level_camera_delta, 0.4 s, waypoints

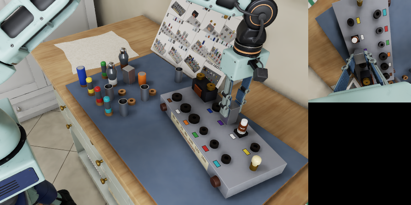R 220 481 531, 0 100 0, -92 0 -40, 33. Base. Camera 600, 0 66 75, 100 0 0

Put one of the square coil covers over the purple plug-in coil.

R500501501501500500517 B500500500
